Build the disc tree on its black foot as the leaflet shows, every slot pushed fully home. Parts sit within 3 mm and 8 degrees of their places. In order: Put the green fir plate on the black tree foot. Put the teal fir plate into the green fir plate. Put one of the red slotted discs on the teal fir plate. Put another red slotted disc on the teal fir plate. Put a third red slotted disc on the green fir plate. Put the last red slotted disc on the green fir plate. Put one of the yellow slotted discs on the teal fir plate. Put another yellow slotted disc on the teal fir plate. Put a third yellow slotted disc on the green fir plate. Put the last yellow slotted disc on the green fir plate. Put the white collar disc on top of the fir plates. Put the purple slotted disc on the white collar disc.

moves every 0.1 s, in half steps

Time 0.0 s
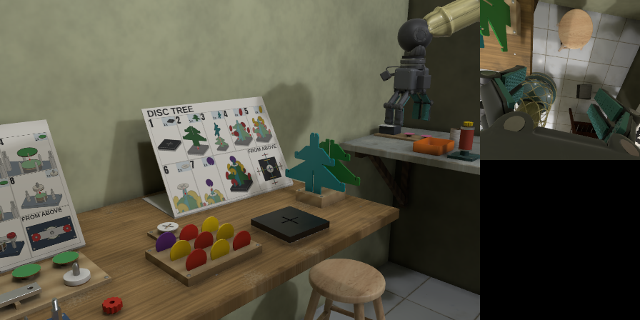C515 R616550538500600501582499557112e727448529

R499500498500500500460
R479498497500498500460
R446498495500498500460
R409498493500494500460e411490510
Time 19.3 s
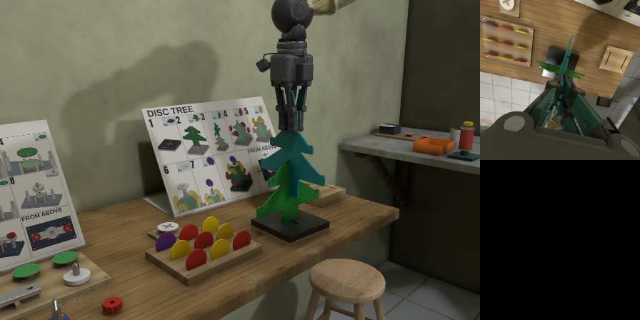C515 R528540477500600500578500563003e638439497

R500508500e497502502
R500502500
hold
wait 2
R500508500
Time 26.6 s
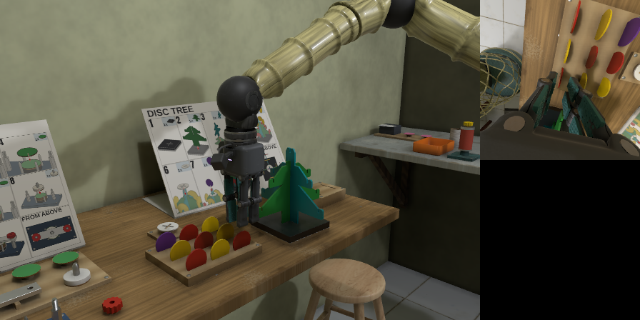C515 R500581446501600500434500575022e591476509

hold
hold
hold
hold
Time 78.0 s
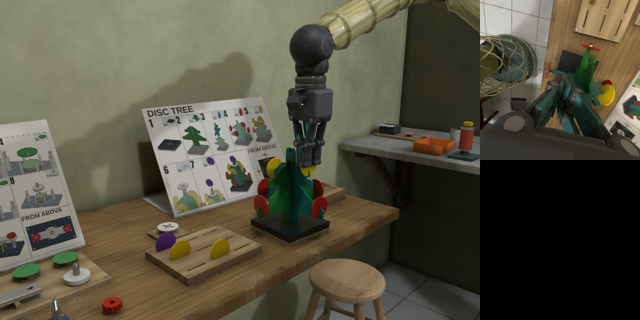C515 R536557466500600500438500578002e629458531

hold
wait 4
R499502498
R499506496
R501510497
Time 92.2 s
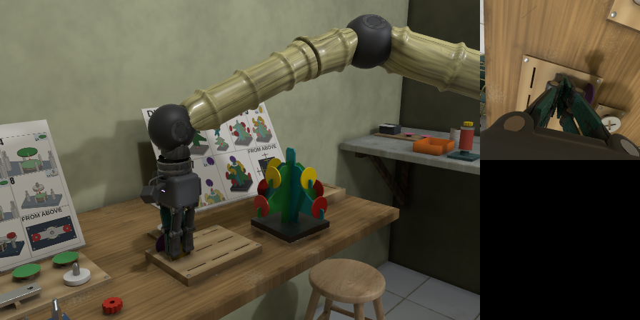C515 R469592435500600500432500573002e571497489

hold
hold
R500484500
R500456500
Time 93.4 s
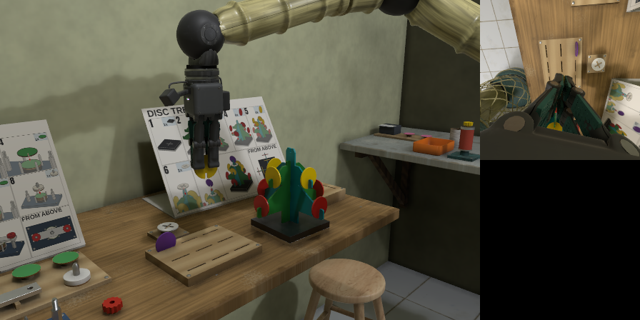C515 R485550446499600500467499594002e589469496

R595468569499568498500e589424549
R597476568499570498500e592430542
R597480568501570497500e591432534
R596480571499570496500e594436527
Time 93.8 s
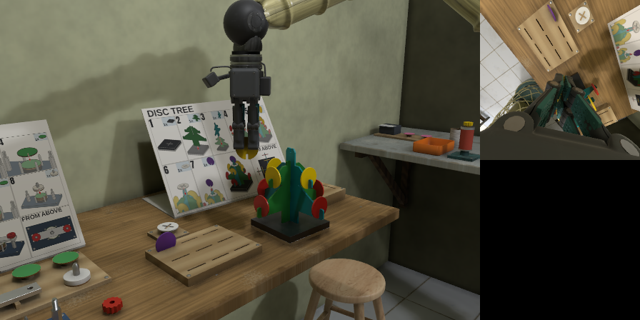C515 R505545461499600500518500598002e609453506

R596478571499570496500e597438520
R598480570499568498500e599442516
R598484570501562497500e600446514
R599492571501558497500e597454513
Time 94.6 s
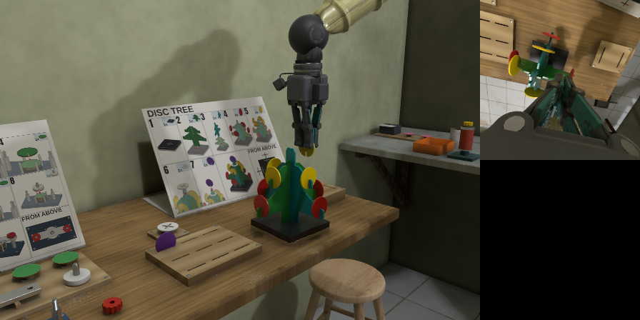C515 R538553485500600500578500563002e640437513

R504546502
R502518499
hold
hold
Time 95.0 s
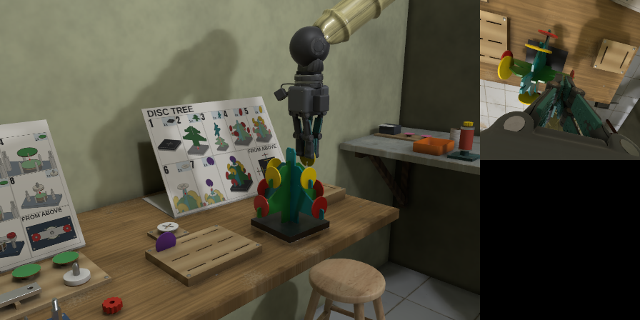C515 R538557485500600501578500563002e638438513

hold
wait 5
R500502500
R502504499
R502508499
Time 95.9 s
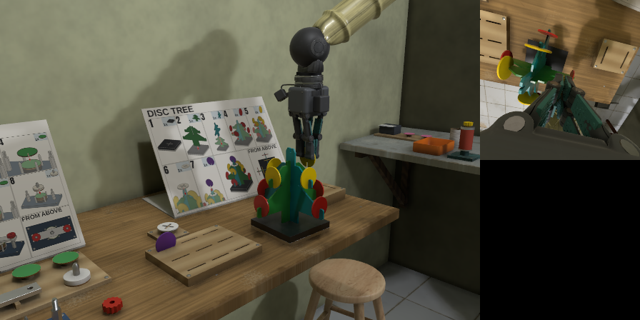C515 R538557485500600500578500563002e638438513

R499508498
R499510498
R500510500
R500510500
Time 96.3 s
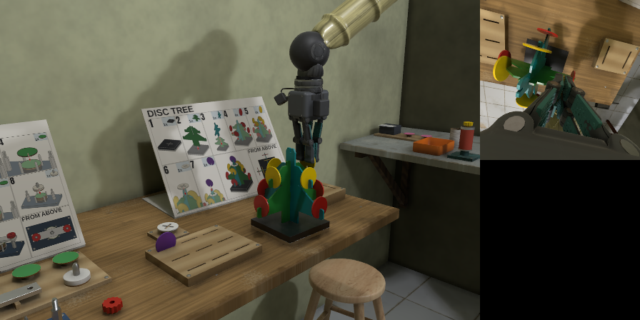C515 R538560485500600500578500563002e637438513

R500510500
R500512500
R500510500
R500510500
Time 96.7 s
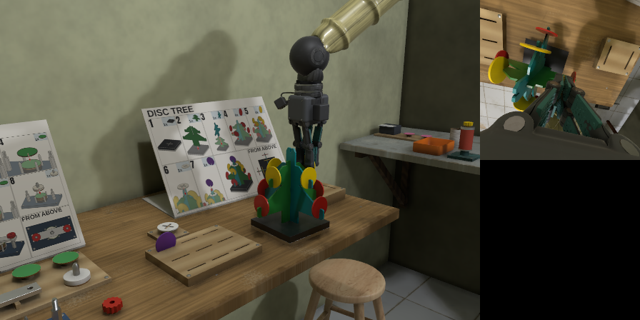C515 R538562485500600500578500563002e635439513

R500510500
R499510498
R499510498
R502508499
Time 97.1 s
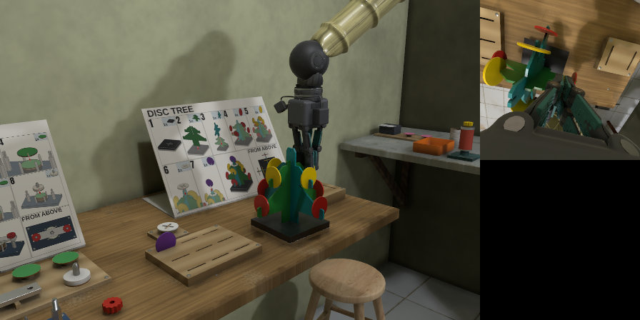C515 R538564485500600501578500563002e634439512

R500500500
hold
hold
hold
hold
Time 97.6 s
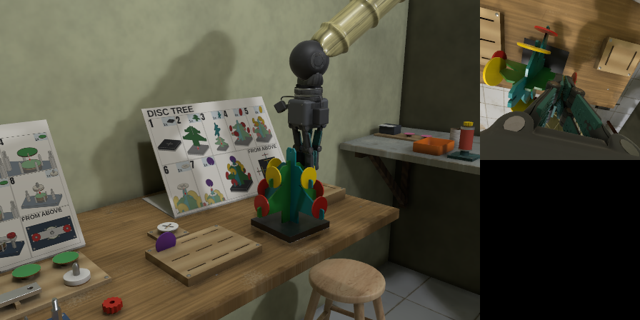C515 R538564485500600500578500563002e634439512

hold
R500500500500500500540
R502500499500500500540
R502500499500500500540
R499500498500500500540
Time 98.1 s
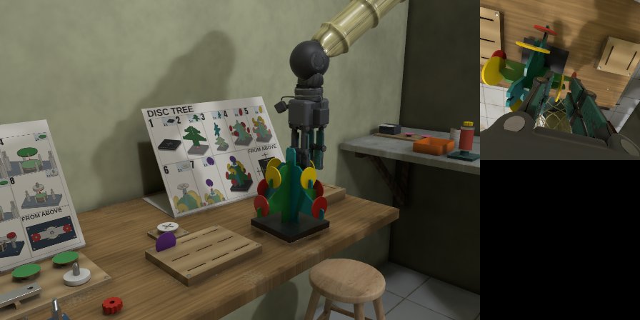C515 R538564485500600500578500563044e634439512

R499500498500500500522
R500500500
R500498500
R500478500
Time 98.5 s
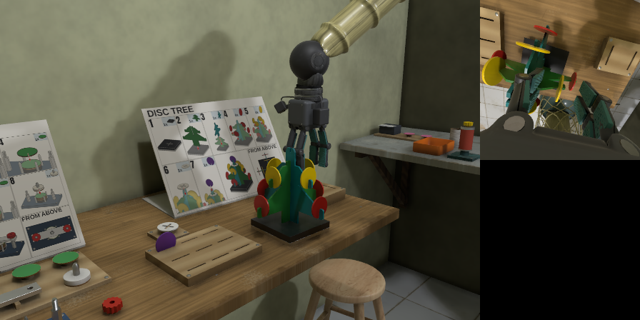C515 R538564485500600500578500563066e634439512

R500446500
R500410500e542478499
R499386498e549476499
R471408495500496500500
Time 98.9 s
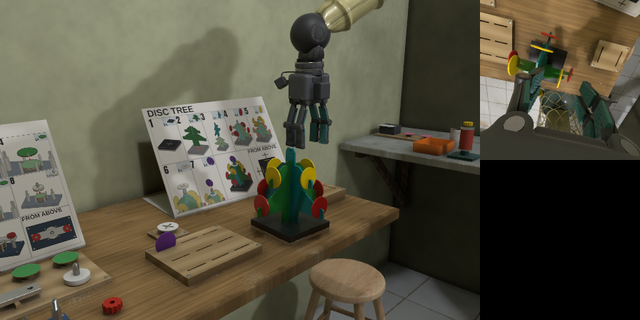C515 R538547485500600500578500563066e642435512

R426460486499488498500
R391512480499482498500
R379544479499478498500e386558491
R380554478500474500500e383570493
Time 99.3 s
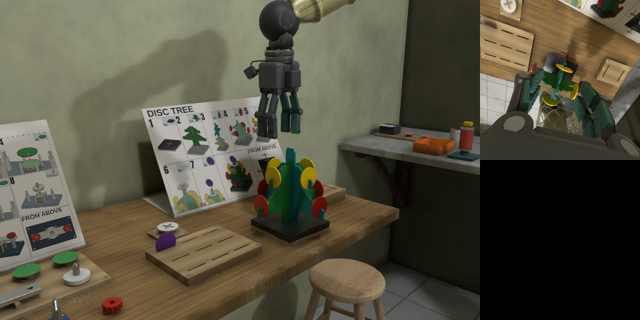C515 R518545481501600500570500571066e626441509

R381556480501472502500e387574488
R380558478501472502500e391578483
R379560476499470503500e393584479
R380560478499470503500e397590474
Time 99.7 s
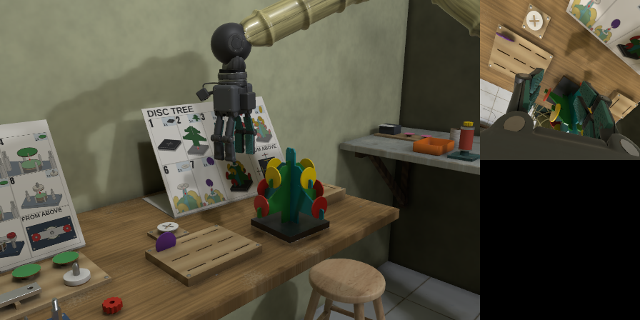C515 R493556477501600500553500585066e603458505

R381560480499472503500e400596468
R380560478502474503500e403600458
R381560475502476503500e407608449
R398572479501480502500
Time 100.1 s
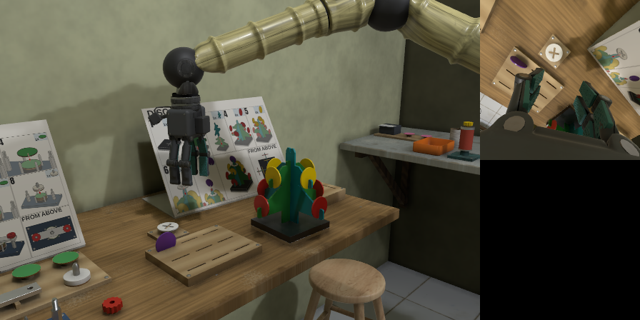C515 R468568472501600500536500593066e582480496

R425590484499486503500
R457592492501492504500
R483578497
R497552499
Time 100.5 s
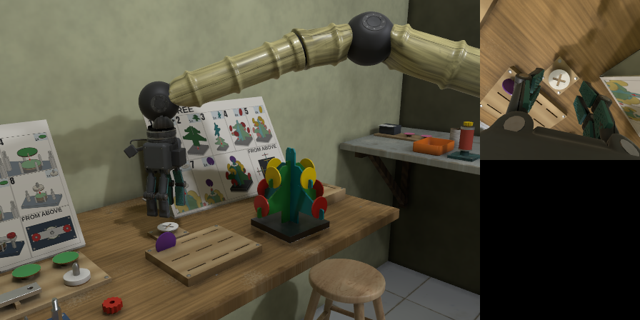C515 R457585470501600500529500596066e572496491

R501524497
hold
hold
R500500500
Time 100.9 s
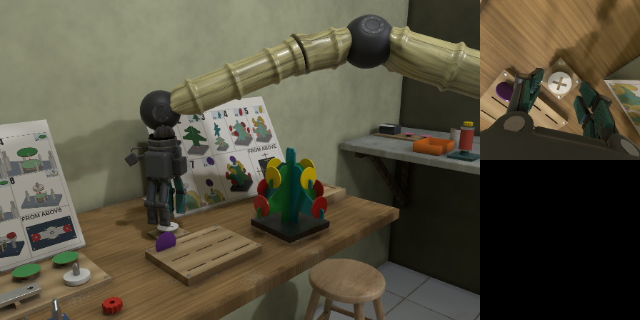C515 R457588470500600500529500596066e571497491

hold
hold
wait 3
R500512500
R500526500e494518506
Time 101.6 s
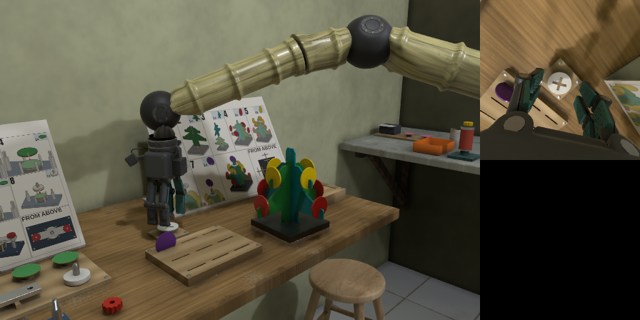C515 R457589470500600500529500596066e571498491

R499530498
R501524497500498500500
R502512499
hold
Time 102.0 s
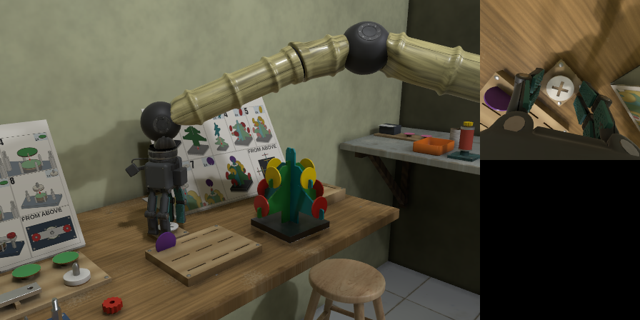C515 R457594470500600500528500596066e570501491

R500500500
hold
hold
hold
R501500502500500500473
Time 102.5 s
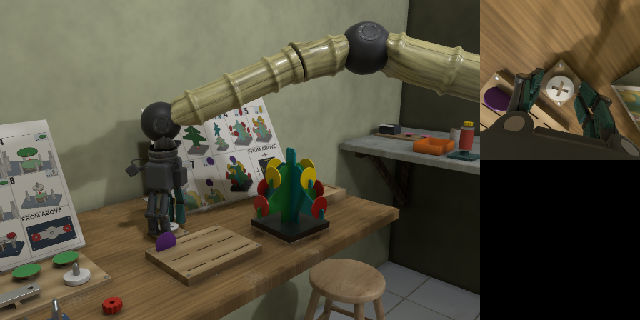C515 R457594470500600500528500596066e570501491

hold
hold
hold
hold
R500500500500500500493
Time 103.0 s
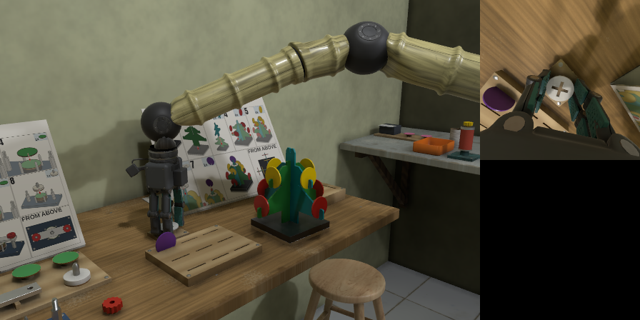C515 R457594470500600500528500596045e570501491

R500482500500500500504
R499452498
R503418501500502500500
R512394500499504498500e522446500
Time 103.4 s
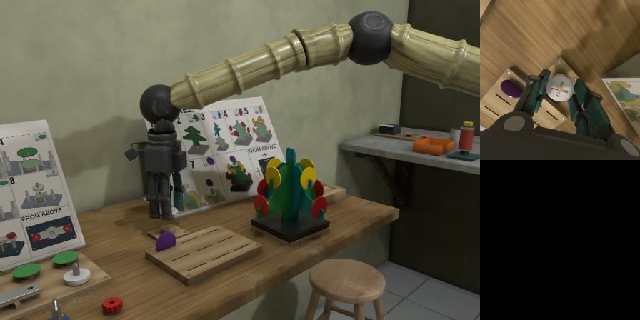C515 R458582470499600500529500596045e572495491

R527382501499508498500e534430511
R547386505500514500500e548414519
R571400506500520500500e564402528
R593420506499526498500e578398535
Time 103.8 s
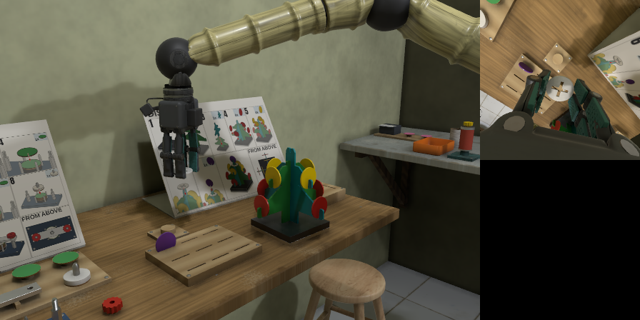C515 R469560471499600501541500591045e583477494

R606436509498528497500e586400537
R616450510498530497500e594406534
R622458511501532497500e598412529
R622460511501532497500
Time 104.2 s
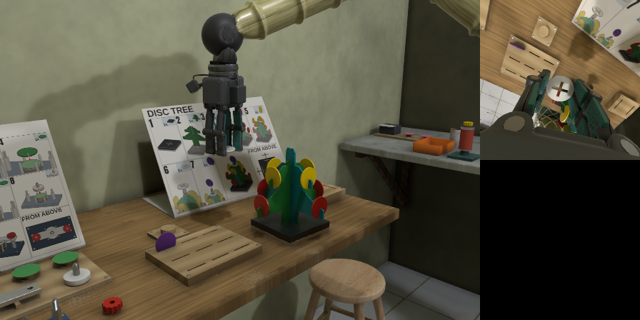C515 R494549473499600501560500580045e603456502

R621458509498530497500
R621460509498528497500
R617472512499524498500e600440514
R612490510501520497500e589454516
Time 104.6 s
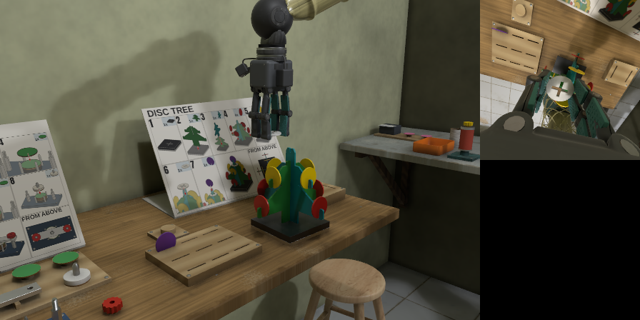C515 R519542476498600501574501567045e625440505

R585516506501516497500
R543540503
R510544501
R500524500499500498500
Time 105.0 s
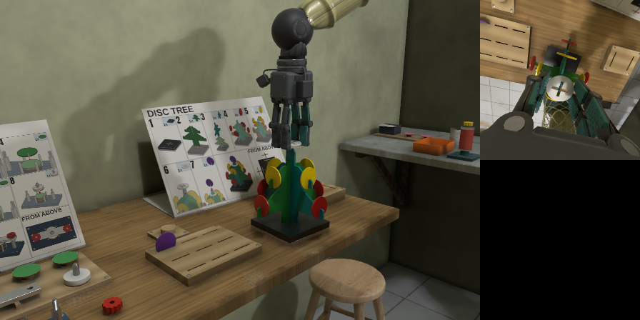C515 R527549476500600501578500563045e631437506

hold
R503498501
hold
hold
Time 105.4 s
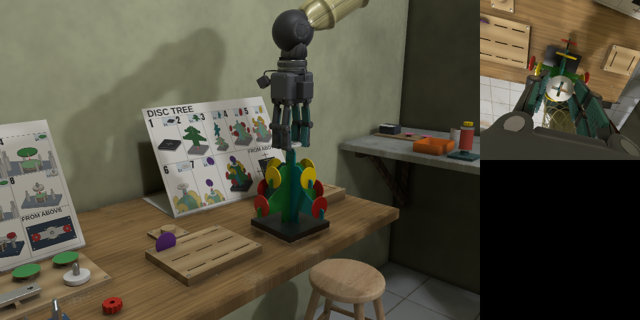C515 R528549476500600500578500563045e631437506

hold
hold
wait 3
R501504497
R501508497
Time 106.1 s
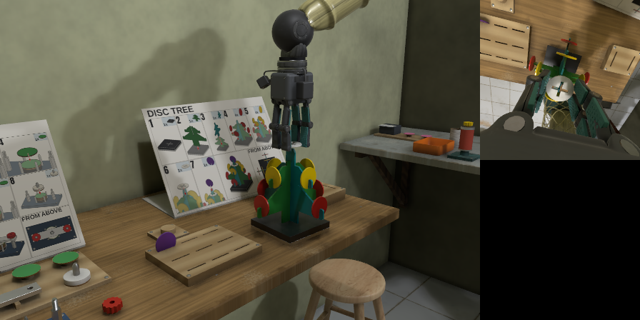C515 R528549476500600500578500563045e631437506

R501510497
R500510500
R500510500
R500510500
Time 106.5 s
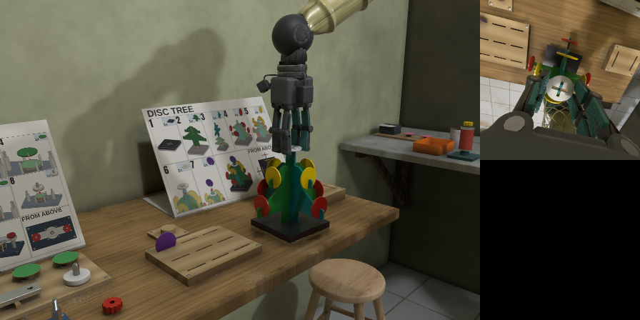C515 R528551476500600500578500563045e630437506

R500510500
R500510500
R502512499
R501512497
